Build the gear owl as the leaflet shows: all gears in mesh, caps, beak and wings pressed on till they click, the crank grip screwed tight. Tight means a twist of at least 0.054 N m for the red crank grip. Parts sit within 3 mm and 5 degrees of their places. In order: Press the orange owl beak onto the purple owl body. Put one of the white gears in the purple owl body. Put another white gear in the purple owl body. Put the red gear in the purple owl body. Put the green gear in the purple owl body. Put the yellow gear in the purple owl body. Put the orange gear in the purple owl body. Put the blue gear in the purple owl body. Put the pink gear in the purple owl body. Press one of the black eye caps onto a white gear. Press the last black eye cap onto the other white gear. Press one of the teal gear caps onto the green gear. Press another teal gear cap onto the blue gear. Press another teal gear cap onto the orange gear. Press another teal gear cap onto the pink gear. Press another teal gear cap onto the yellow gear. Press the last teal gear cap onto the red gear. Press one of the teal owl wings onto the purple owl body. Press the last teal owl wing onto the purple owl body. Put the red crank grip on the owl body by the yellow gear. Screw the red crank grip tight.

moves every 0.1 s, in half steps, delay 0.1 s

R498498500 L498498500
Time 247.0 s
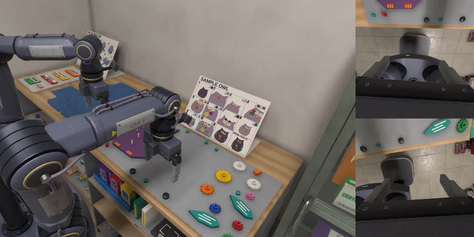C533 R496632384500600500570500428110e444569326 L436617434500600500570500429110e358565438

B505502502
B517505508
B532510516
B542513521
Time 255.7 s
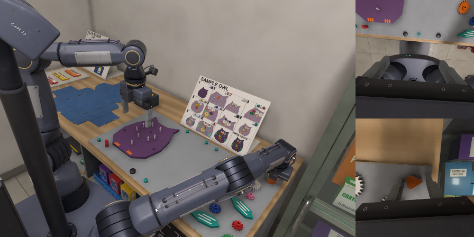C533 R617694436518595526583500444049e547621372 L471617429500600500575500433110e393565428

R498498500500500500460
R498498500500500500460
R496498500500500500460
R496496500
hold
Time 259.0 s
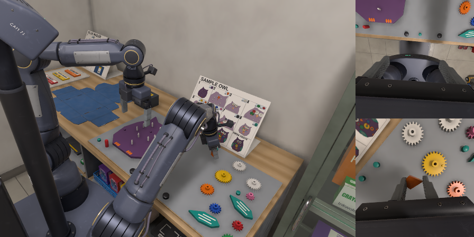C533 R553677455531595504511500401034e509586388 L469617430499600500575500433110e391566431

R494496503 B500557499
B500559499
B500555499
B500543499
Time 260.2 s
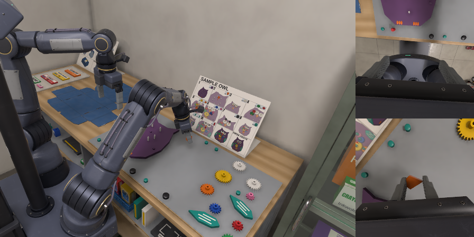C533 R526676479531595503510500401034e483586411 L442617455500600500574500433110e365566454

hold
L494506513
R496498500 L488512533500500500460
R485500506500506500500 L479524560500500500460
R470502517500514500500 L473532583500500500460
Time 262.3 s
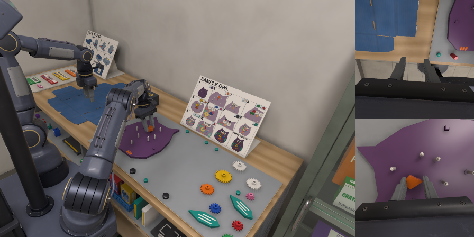C533 R476687510524595480435500424034e455611446 L398655519501600500574499433039e352569461

L492580497
L498552498
L500524498
hold
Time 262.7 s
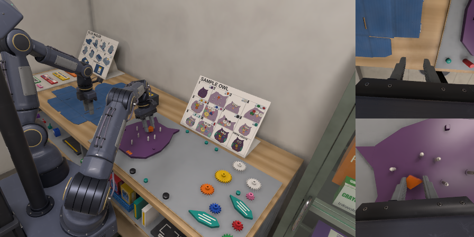C533 R476688510524595480435501424034e455610446 L396672519500600499574500433039e359569466

hold
hold
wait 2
R502500496 L500496496
hold
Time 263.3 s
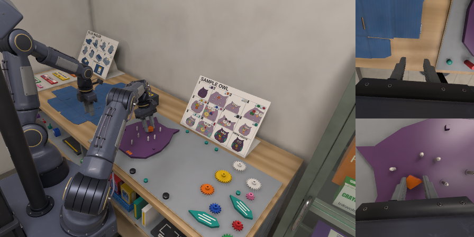C533 R476688510524595480435501424034e455610446 L396674519500600500574500433039e360569467

hold
L500498496
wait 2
R500502496498502500500
R498504496
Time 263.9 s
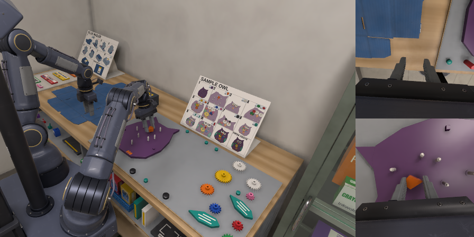C533 R476688510524595480435501424034e455610446 L396673519500600500574500433039e360569466

R498510498498502500500
R500512498
R500516496
R500516496
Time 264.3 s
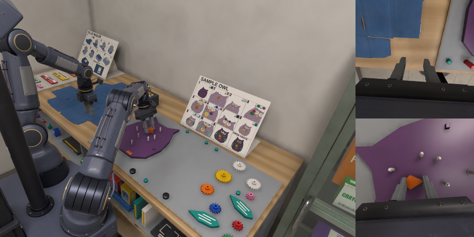C533 R476690510523595479434499425034e455613447 L396673519500600500574500433039e360569466

R500520496
R500522496
R500522496
R500520496
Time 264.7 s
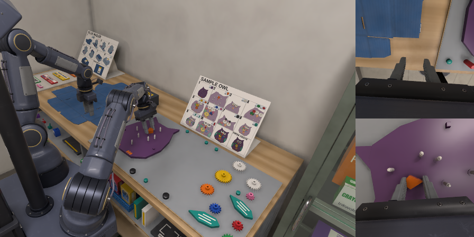C533 R476690510524595479434500425034e454613447 L396673519500600500574500433039e360569466

R500508496
R500498496
R500494496
hold
hold
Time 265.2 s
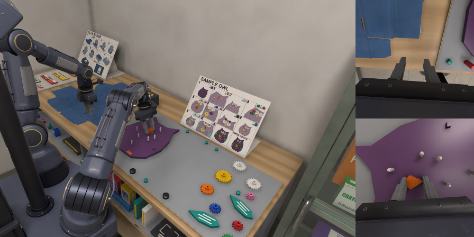C533 R476690510523595479434500425034e455612447 L396673519500600500574500433039e360569466

hold
hold
R500494496500500500510
hold
hold
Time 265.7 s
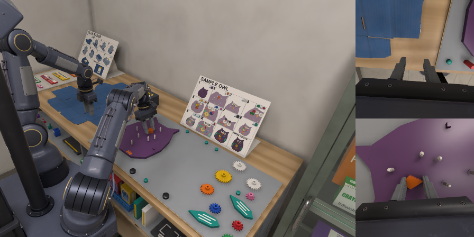C533 R476690510523595479434500425034e455612447 L396673519500600500574500433039e360569466

hold
hold
hold
R500492498
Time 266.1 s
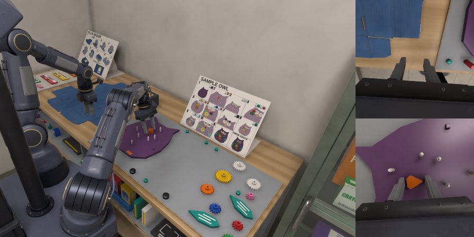C533 R476689509523595479434500425044e455612446 L396673519500600500574500433039e360569466

R500478498
R507462493500498500486
R518452486500494500500
R542460470500486502500e529460471
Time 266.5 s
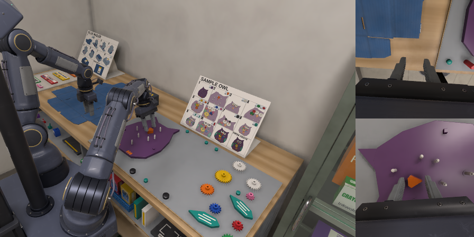C533 R477684509524595479435500424043e455610446 L396673519500600500574500433039e360569466

R568478453502480502500e547448457
R587492439502476502500
R594498436502474502500
R594498436502474502500
